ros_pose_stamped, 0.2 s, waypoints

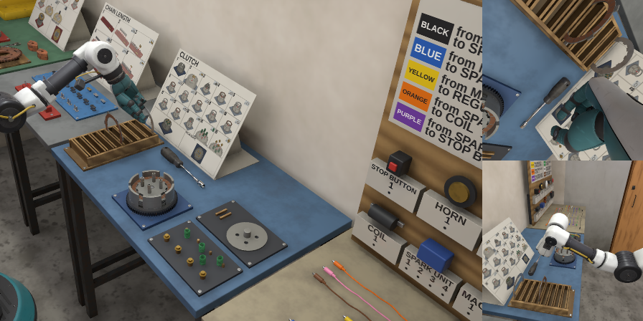R 597 -395 1046, 21 -82 -53, 34 57 -75, 3, tips 15 34 124, 16 60 126, 6 43 74, -10 40 66, -21 39 60. Base. Camera -190 -1542 1852, 61 56 -57, 71 -70 7
pose: {position: {x: 0.5972, y: -0.3948, z: 1.0463}, orientation: {x: 0.105, y: 0.869, z: -0.450, w: 0.177}}
gripper: {position: 0.0030}
thumb: {thumb_x: 0.0153, thumb_y: 0.0337, thumb_z: 0.1242}
index: {index_x: 0.0156, index_y: 0.0600, index_z: 0.1256}
middle: {middle_x: 0.0062, middle_y: 0.0434, middle_z: 0.0745}
ring: {ring_x: -0.0102, ring_y: 0.0403, ring_z: 0.0658}
little: {little_x: -0.0211, little_y: 0.0393, little_z: 0.0595}
base: {forward: 0.0000, left: 0.0000, turn_left: 0.000}

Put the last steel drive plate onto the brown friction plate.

pose: {position: {x: 0.6264, y: -0.3690, z: 1.0519}, orientation: {x: 0.246, y: 0.865, z: -0.410, w: 0.153}}
gripper: {position: 0.0033}
thumb: {thumb_x: 0.0153, thumb_y: 0.0335, thumb_z: 0.1242}
index: {index_x: 0.0152, index_y: 0.0606, index_z: 0.1255}
middle: {middle_x: 0.0061, middle_y: 0.0434, middle_z: 0.0746}
ring: {ring_x: -0.0103, ring_y: 0.0409, ring_z: 0.0649}
little: {little_x: -0.0209, little_y: 0.0386, little_z: 0.0597}
base: {forward: 0.0000, left: 0.0007, turn_left: 0.000}
